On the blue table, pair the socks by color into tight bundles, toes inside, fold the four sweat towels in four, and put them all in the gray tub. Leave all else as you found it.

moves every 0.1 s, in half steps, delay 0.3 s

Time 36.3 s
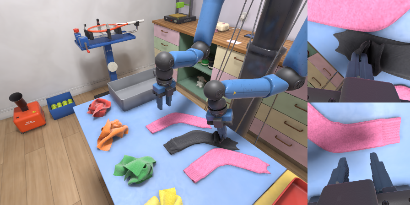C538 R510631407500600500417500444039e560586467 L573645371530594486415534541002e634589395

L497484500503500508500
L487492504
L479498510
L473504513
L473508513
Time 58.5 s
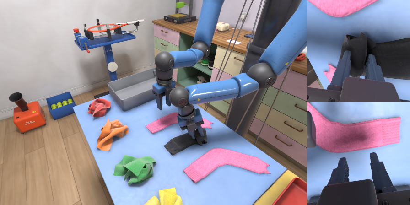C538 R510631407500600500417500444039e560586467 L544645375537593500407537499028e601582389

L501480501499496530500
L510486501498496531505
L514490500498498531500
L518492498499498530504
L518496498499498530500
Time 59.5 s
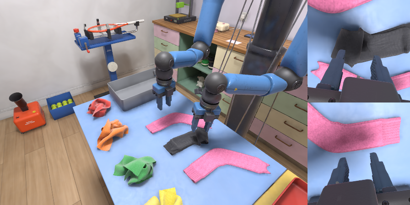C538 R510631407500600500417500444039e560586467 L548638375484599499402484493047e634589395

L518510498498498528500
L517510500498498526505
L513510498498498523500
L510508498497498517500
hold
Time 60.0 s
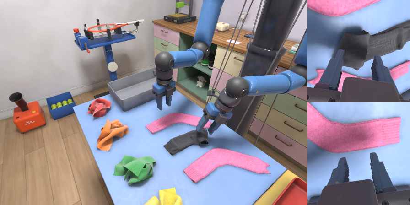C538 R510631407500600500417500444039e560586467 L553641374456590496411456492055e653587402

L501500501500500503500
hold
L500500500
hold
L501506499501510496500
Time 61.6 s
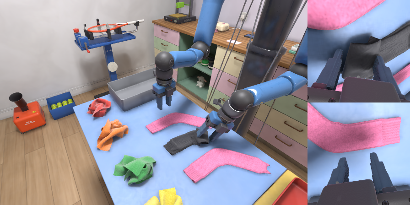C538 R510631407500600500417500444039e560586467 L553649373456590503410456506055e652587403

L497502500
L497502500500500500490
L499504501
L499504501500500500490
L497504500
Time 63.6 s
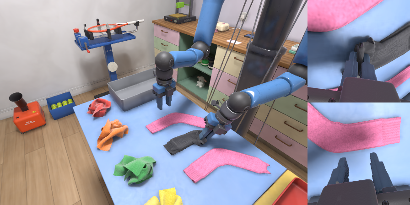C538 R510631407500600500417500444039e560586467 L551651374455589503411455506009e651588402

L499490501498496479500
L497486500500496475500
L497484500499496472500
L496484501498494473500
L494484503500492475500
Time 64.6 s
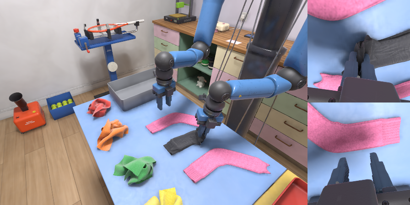C538 R510631407500600500417500444039e560586467 L549645374491600501400492497009e629589394

L480494503502484474500
L477500503502482477500
L475502500504480479500
L472504501505480480500
L473506499505480480500
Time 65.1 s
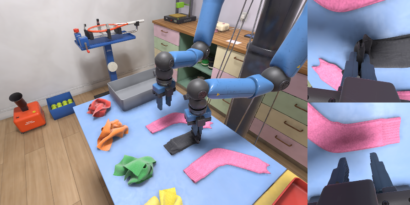C538 R510631407500600500417500444039e560586467 L544642375517598503403517483009e610585390

L476508496505480480500
L479510496507482481500
L483514497507484481500
L486514497505488486500
L490512499505490489500
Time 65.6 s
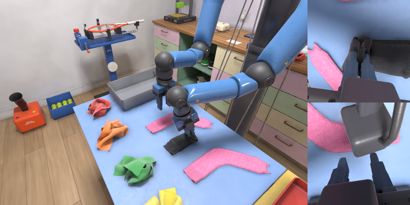C538 R510631407500600500417500444039e560586467 L537644374535593513413537467009e592577385

L496506499
hold
hold
hold
L500500500
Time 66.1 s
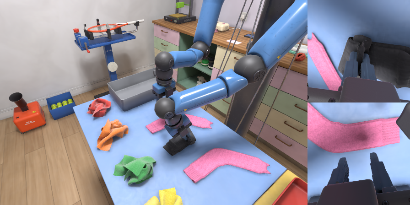C538 R510631407500600500417500444039e560586467 L534647374543588521421548462008e582571381

hold
L499500499499496499500
L494500497499492499500
L490498496500492500507
L489498495499492501500
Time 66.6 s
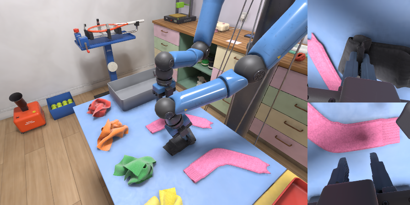C538 R510631407500600500417500444039e560586467 L534647374543588521421548461008e582570381

L491500495499494501511
L494500497
L496500499499500501509
L494498497499500504500
L494496494499500504500
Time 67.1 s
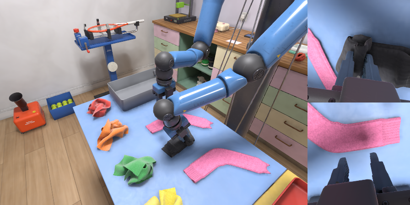C538 R510631407500600500417500444039e560586467 L531647372541588522423547456026e580568380

L489494492497500506500
L484486490493500510500
L481472488489500517500
L486464489486500523503
L493466493486500526500
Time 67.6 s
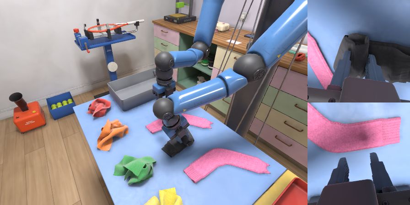C538 R510631407500600500417500444039e560586467 L529645371536591520421541455029e582570380

L500474497485500527508
L509484503484500529500
L514490508485500527505
L519492512485500527500
L521496512485500527504
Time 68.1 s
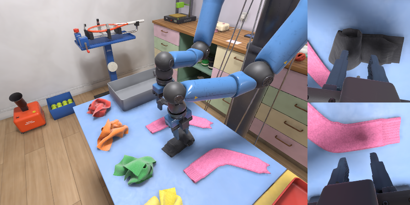C538 R510631407500600500417500444039e560586467 L527638369512599506414513451037e598580386

L523498514486500526500
L521500512485502524506
L520506511485500524500
L521510512486500526505
L523512511486500526500
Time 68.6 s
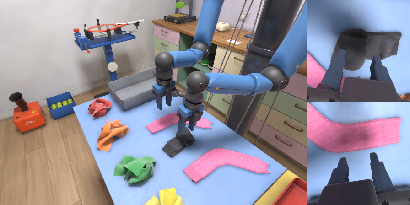C538 R510631407500600500417500444039e560586467 L533636372486599491414484452052e619588393

L520512511488500524505
L516512510490500519500
L511508505493500513500
L506504503496500507500
hold
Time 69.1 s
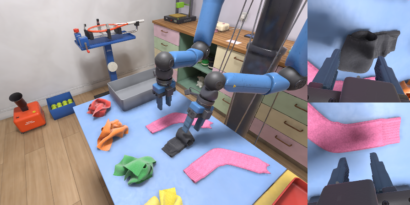C538 R510631407500600500417500444039e560586467 L538639375465591480420459455062e638589396

hold
hold
L496508496501502499505
L491518495503504494510
L489522495503504494500
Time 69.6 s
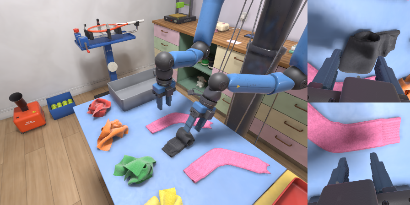C538 R510631407500600500417500444039e560586467 L539640376462590478421456456062e641589396

L489524495503502497500
L493524496
L497522497500500500497
L497516497
L496510499
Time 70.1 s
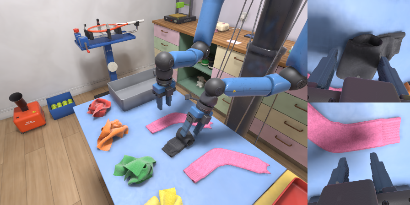C538 R510631407500600500417500444039e560586467 L536647374464592481419460457072e637589396

L494506497
L494506497500500500483
L493506496
L494504497500500500490
L497502497
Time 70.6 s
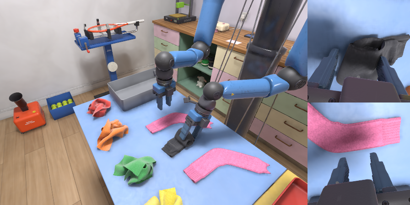C538 R511631407500600500417500444039e560586467 L535649374464591481419460457052e635589396

L497502497500500500490
L494504497
L494504497500500500490
L494504497
L494506497500500500490
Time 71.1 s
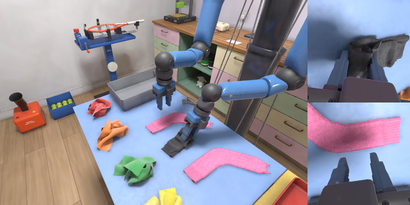C538 R510631407500600500417500444039e560586467 L533650373464591481419460457028e633589395

L493506496
L497508497501500499491
L499508499
L499510499
L499508499
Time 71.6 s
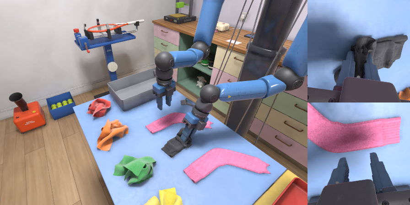C538 R511631407500600500417500444039e560586467 L532650372464591481419459457013e632589395

L500508497499500499494
hold
L500506500
hold
hold
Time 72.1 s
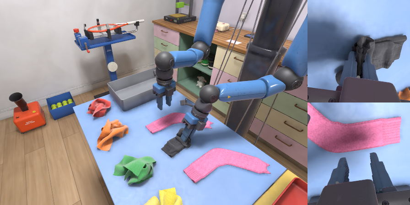C538 R511631407500600500417500444039e560586467 L531651372464591481419459457012e631589395

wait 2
L501506499501500499500
L503502500504500493500
L506494503507498487500
L509488505510498481500
L510484507512498479500
L510480507512496479500
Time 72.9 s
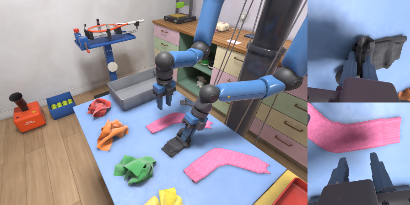C538 R510631407500600500417500444039e560586467 L532650372468593483418464456012e629589395

L510480507511496477500
L511478508512494476500
L512478511514494477500
L510482510515494476500
L507486507516494474500
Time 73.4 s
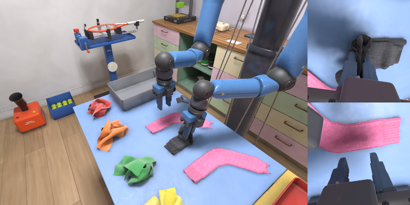C538 R510631407500600500417500444039e560586467 L535645374489599493415487450012e620588393

L501490501516494474500
L494496497515494476500
L486500492515494476500
L481502488515494476500
L478502485515496478500
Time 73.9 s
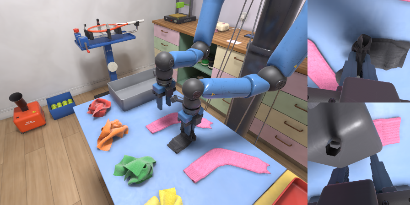C538 R510631407500600500417500444039e560586467 L536642375510599507417512445011e607584389

L480506486512496484500
L480512486510496487500
L481518488508498489500
L483518489507498490500
L488516489505498491500
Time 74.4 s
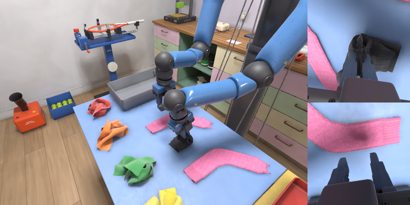C538 R510631407500600500417500444039e560586467 L531643372528594521424535445011e588575381

L494508494
hold
hold
hold
hold
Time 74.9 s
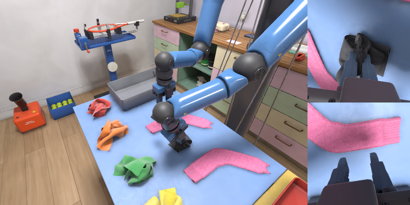C538 R510631407500600500417500444039e560586467 L527647369534590526428543446011e579567377

hold
L497500497499500501500
L493498496499502504504
L493498496499502504500
L493500496496502504510
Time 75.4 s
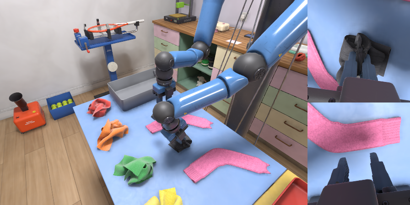C538 R510631407500600500417500444039e560586467 L527647369534591525427542446011e579567377

L494500497496500504508
L496498499497500503514
L496498496499500501500
L494498494497500503512
L490494493496500507500
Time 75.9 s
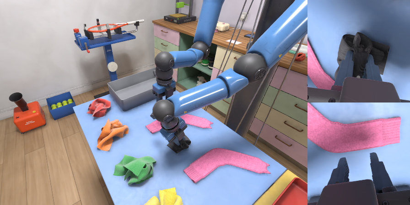C538 R510631407500600500417500444039e560586467 L525647368530593522425537446021e580568378

L487490490495500509506
L486486489493500510500
L487482490492502511500
L490474493492504511500
L493466493490504513500
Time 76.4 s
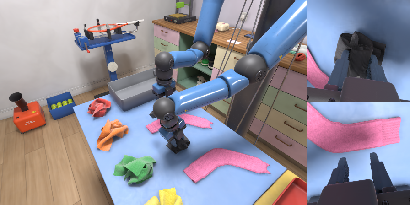C538 R510631407500600500417500444039e560586467 L522645365524595518423530444034e582570379

L494468494492502511500
L496474496493502510500
L497486497
hold
hold
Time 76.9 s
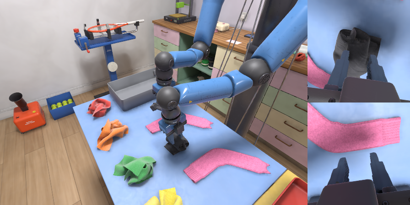C538 R510631407500600500417500444039e560586467 L520637364513599509418516445034e588575381

hold
R501500499500500500505 L513492493499508504500
R501498496500500500511 L524486484497514506500
R501498496 L534482480496518507500
R501498496501500501509 L538480475496522510500
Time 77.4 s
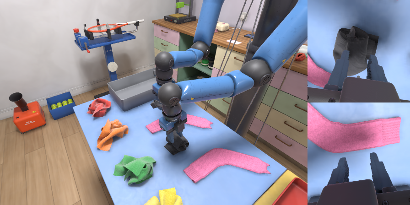C538 R510631406501600500417500444039e560586467 L521636363512599508417515447034e590576382

R501500493 L542482474496526510500
R501500493499502501505 L545482474495526509500
R501500493 L546486472495526509500
R501498490500500500507 L550492471497526509500
R504498484 L557496469499526504500
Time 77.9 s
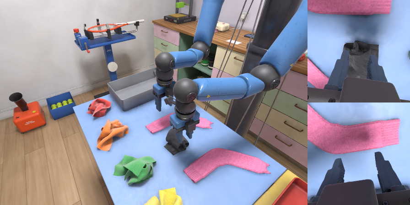C538 R511631405500600500417500444060e560586466 L532631356504600502406505466034e603582383

R508500477500500500507 L566500466499526501500
R511502466 L574504463500526500500
R515502459500500500508 L581506465500528500500
R517502453 L586506466500528500500
R519502452500500500507 L587506467499528499500
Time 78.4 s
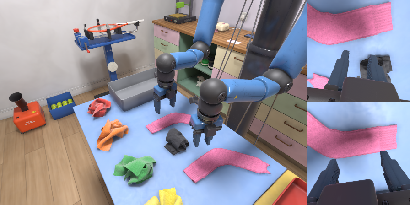C538 R512631400500600500417500445074e559585463 L546630348500600500401500488034e617587385

R517502450 L584506470499526499500
R519504452 L582508476499526499500
R520506453 L576510482499526499500
R520508453499500499503 L572512489500526500500
R522512451 L572516494501526499500
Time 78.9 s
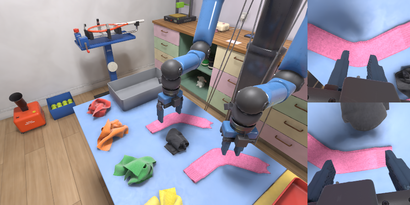C538 R517632387500600501417500444089e557582454 L570631339500600500401500514034e631589391

R522514451 L569518497500526497497
R519514460 L558516497499522499497
R514510469 L547512498500518500500
R508504483 L527506501500510500497
L507502501499502499497
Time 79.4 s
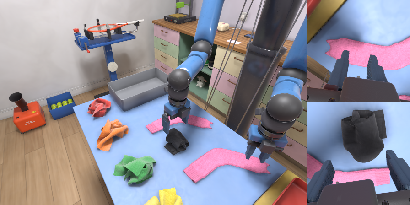C538 R523636373500600500417500444092e557578445 L591636337500600500408500540034e639589400

R500500500
L500500500500500500500
L500498500
hold
L500500500
